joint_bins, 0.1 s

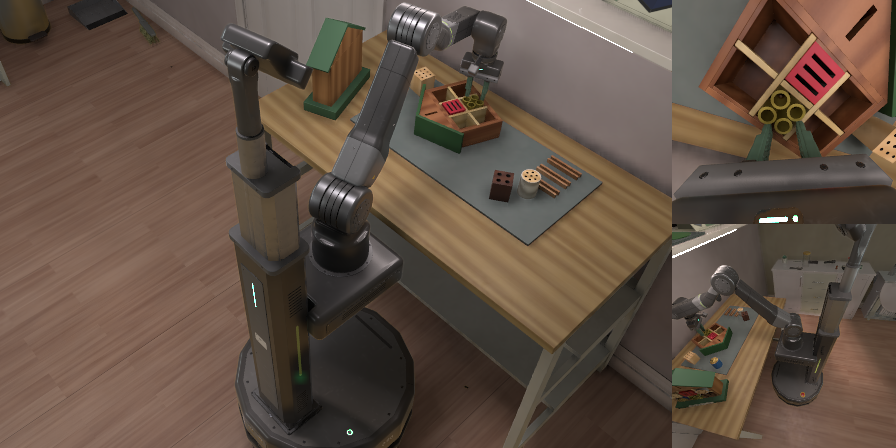R joints -15 52 55 2 73 -10, 692 107 85, -1 3 -100, -41 91 3, 34. Torso joints 379. Base. Camera -717 -841 1387, 44 49 -75, 74 -67 0

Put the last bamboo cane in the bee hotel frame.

128 128 128 128 128 128 90 128 128 128 128
